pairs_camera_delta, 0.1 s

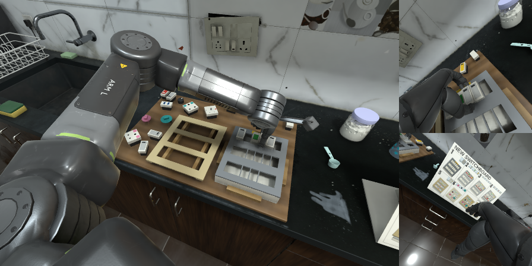R 557 306 131, 2 70 72, 41 -66 63, 96, tips 15 -12 123, 21 106 124, 4 106 125, -13 107 122, -28 104 102. L 213 16 641, 3 69 72, -40 67 -63, 42, tips 15 -17 124, 24 -74 125, 7 -74 125, -10 -43 56, -22 -42 51. Base. Head 38 44. Camera 543, -2 -70 -71

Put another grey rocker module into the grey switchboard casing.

R: position x=+0 y=+0 z=+0 rotation rx=-0.1 ry=+0.0 rz=+0.0 thumb thumb_x=+0 thumb_y=+0 thumb_z=+0 index index_x=+0 index_y=+0 index_z=+0 middle middle_x=+0 middle_y=+0 middle_z=+0 ring ring_x=+0 ring_y=+0 ring_z=+0 little little_x=+0 little_y=+0 little_z=+0 | L: position x=-1 y=+10 z=+10 rotation rx=-0.4 ry=-0.3 rz=+0.3 grip=-15 thumb thumb_x=+4 thumb_y=-33 thumb_z=-9 index index_x=-2 index_y=+16 index_z=-4 middle middle_x=-1 middle_y=+16 middle_z=-5 ring ring_x=+0 ring_y=+0 ring_z=+0 little little_x=+0 little_y=+0 little_z=+0 | base forward=+0 left=+0 turn_left=+0.0 | head pan=-0.1 tilt=+0.0
